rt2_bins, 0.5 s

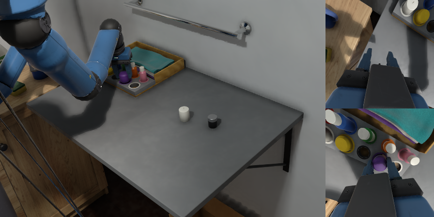R 571 83 59, 18 11 -98, 52 -86 0, 40. L 410 290 92, 36 8 -93, 22 -98 0, 46. Base. Camera -323 -1035 846, 57 59 -57, 65 -75 -12

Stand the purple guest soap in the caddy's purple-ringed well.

0 128 128 123 128 128 128 159 128 128 128 128 128 128 131 128 128 128
